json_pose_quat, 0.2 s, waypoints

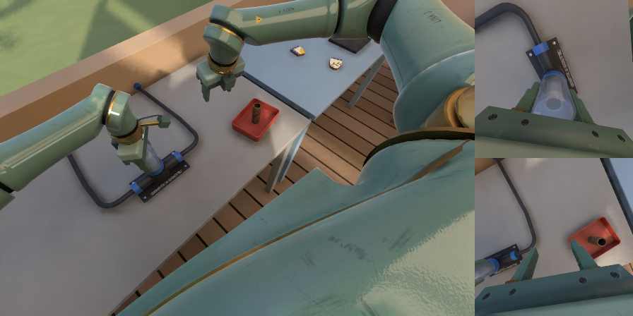R 519 -263 960, 33 -2 -95, -5 -100 0, 64. L 496 -2 866, 1 1 -100, -88 47 0, 54. Base. Camera 114 -39 1373, 40 -29 -87, -59 -81 0
{"right": {"position": [0.519, -0.263, 0.960], "rotation": [0.005, 0.986, -0.022, 0.166], "gripper": 0.064}, "left": {"position": [0.496, -0.002, 0.866], "rotation": [0.006, -0.516, 0.857, 0.001], "gripper": 0.054}, "base": [0.000, 0.000, 0.000]}

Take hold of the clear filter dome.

{"right": {"position": [0.520, -0.263, 0.959]}, "left": {"position": [0.496, -0.003, 0.865], "rotation": [0.000, -0.285, 0.959, 0.002], "gripper": 0.045}}
